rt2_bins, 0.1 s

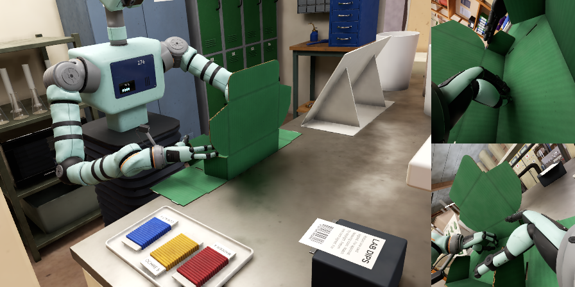R 529 -100 85, 2 100 -4, 100 -2 -1, 81, tips 21 -23 96, 17 96 101, 5 104 97. L 582 30 17, 31 -1 -95, -53 83 -18, 6, tips 12 -30 104, 18 -50 106, 3 -49 105. Base. Camera 1175 -693 456, -65 65 -39, 73 68 -9

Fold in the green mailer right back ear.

0 129 128 128 128 126 128 0 128 132 130 128 127 129 128 126 129 128 128 128 128 128 128 202 128 128 128 128 128 128 128 128 128 128 128 128
